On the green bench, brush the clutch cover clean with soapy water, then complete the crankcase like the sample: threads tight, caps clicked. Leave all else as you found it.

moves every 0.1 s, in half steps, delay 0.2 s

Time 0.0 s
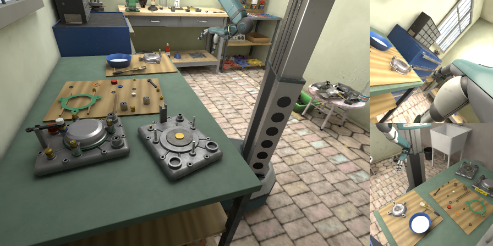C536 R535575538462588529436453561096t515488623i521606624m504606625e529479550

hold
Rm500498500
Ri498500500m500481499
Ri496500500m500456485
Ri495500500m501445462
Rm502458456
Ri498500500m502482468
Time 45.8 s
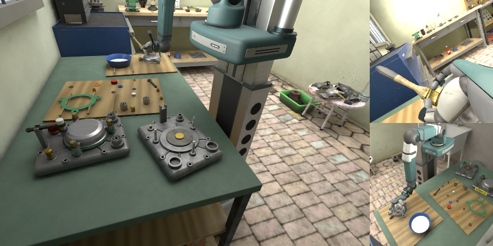C536 R435594576410536526529502596012t517527608i518563609m506545562e488492517

R520500526500506500500
R532500518500506500500
R538500507500506500500
R542500496502506501500
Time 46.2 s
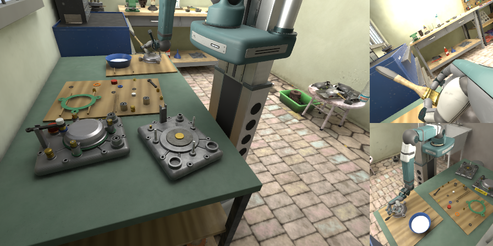C536 R438594582411536528531502595012t517527608i518563609m506545562e489493518

R541500487502506501500
R532500477
R521500471
R507500469500498500500
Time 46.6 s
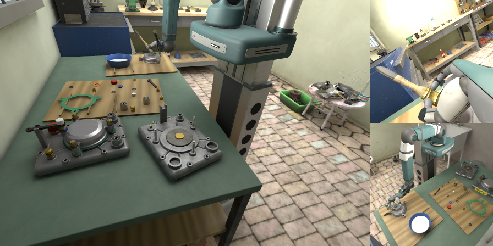C536 R446594581412536532535502594012t517527608i518563609m506545562e492492520

R494500470500496500500
R476500483500494500500
R463500495500494500500
R457502506499494502500
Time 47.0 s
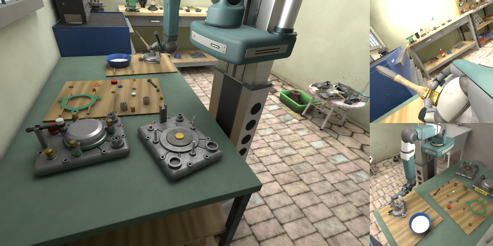C536 R447594575412536531534502594012t517527608i518563609m506545562e492491520

R462500512499496502500
R472500518
R486500522
R503500522500502500500
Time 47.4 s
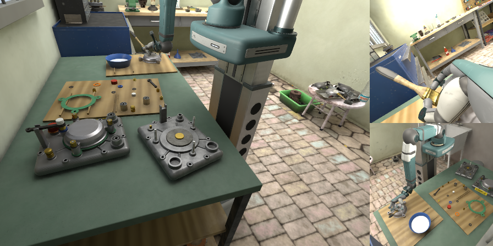C536 R439594576411536527530502595012t517527608i518563609m506545562e489492518

R516500521500504500500
R517500512
hold
hold
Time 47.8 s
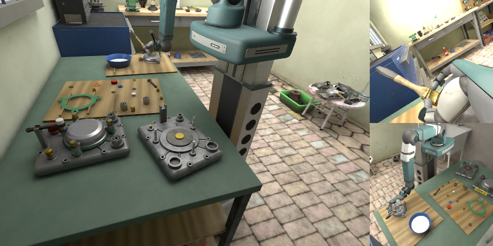C536 R440594581411536529532502595012t517527608i518563609m506545562e490493519

hold
R515500495500502500500
R529500489t499511493i503485492
R528500482
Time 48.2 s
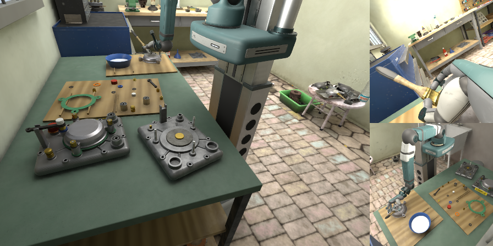C536 R440594581411536529532502595012t517527608i518563609m506545562e490492519

R515498476
R504486482
R498468493
R489450500
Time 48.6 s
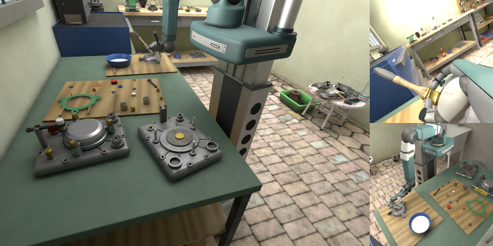C536 R445594577412536530534502594011t516527608i518563609m506545562e492491519

R480440503500498500500
R475442504500496500500
R475450504
R485472501
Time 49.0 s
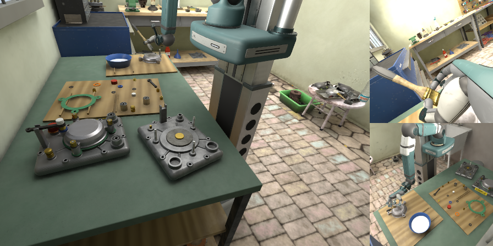C536 R442584577411536529532502595011t516528608i518563609m506545562e492483517

R494490500
R498498499
R498498499502500501500
hold
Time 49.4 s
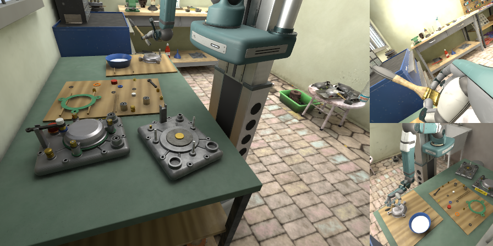C536 R440579578411536528531503595011t516528608i518563609m506545562e492477515

R500500500
R498500499
R489500490500496500500
R472502477501492498500
